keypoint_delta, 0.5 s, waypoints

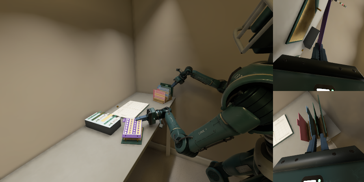R 336 345 1151, -46 75 48, 76 5 65, 14. L -15 436 714, -97 10 -20, -4 -96 -27, 2. Base. Camera 510, -2 31 95, 100 5 0

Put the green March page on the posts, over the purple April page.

R479533521509501509487499491 L500521493500503505500494502 B500500500
